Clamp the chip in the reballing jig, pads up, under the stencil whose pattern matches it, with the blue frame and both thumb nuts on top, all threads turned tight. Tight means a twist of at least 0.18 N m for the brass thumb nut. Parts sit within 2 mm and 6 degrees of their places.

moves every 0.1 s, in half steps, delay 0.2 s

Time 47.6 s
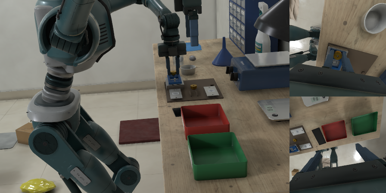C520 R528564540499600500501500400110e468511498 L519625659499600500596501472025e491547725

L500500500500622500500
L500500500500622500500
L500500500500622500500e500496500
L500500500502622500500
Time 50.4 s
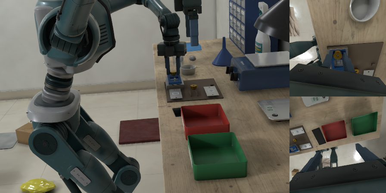C520 R528564541499600500501500400110e468511498 L519625659499600501600501501031e491547724

L500500500500384498500e500500500
L500500500498384500500
L500500500498384500500
L500500500500384500500e502500498
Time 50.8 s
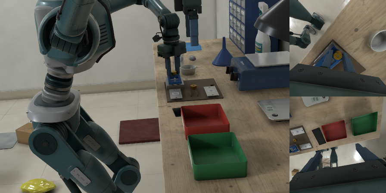C520 R528564541499600500501500400110e468511498 L519625659500600501574500568031e491547725

L500500500500400500483
L500500500500478500500
L500500500500562500500
L500500500500608500500e500496500
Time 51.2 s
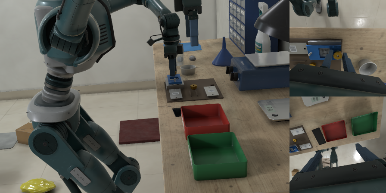C520 R528564540499600500501500400110e468511498 L519625659500600501510500600025e491548725

L500500500500618500500
L500500500502618500500
L500500500502618500500e502498498
L500500500502618500500
